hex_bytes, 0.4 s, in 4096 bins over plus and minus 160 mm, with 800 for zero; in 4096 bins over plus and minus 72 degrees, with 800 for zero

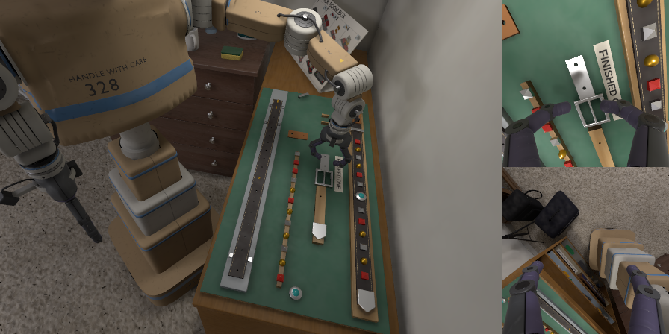R -334 543 325, 1 100 0, -65 0 76, 126, tips 0 -74 146, 0 74 147. L 283 704 635, 0 100 0, 89 0 -46, 39, tips 0 28 130, 0 -27 130. Base. Camera 757, 3 76 65, 100 -4 0

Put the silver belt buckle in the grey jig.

80080080080080080000080080080080080080080980581180480067BAFC800800800800800800800800800
